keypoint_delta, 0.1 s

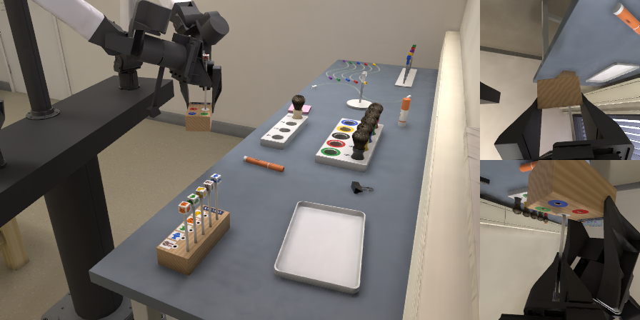R -81 266 928, 76 34 56, -58 -3 81, 4. L -102 342 960, 2 65 -76, 100 1 3, 60. Camera 1246, 0 46 89, 100 0 0

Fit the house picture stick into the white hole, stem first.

R499501499498501502504502495 L500500500489500499509500500
